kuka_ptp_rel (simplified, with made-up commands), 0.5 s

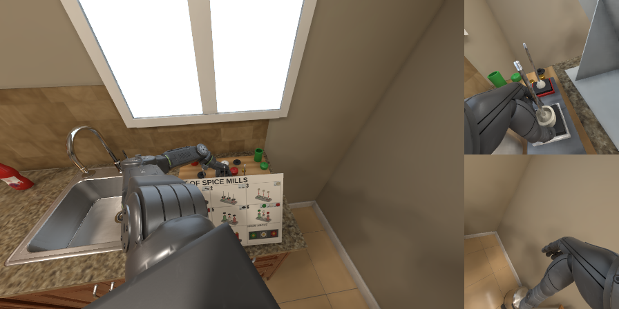R joints -9 133 44 118 111 -68 54, 429 -199 1472, 0 0 -100, 100 0 0, 81, tips 13 -10 103, 18 89 104, 3 90 105, -11 90 102, -24 88 86. L joints -29 62 14 71 119 -55 -55, 334 525 982, -7 -37 -93, -98 21 -2, 26, tips 12 -13 105, 13 -65 106, 6 -37 62, -8 -33 54, -18 -32 48. Torso joints 941. Base. Head 58 42. Camera 96 73 1618, 39 63 -67, 85 -53 0

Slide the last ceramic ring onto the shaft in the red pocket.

R: PTP_REL {A1 0.09, A2 -0.06, A3 -0.01, A4 0.08, A5 0.00, A6 -0.04, A7 0.03}
L: PTP_REL {A1 -7.69, A2 2.08, A3 7.65, A4 5.27, A5 0.62, A6 -0.12, A7 3.68}
L: GRIP(27.5)
L: SET_thumb({thumb_x 0.4, thumb_y 1.1, thumb_z 0.0})
L: SET_index({index_x -1.0, index_y -1.8, index_z 0.0})
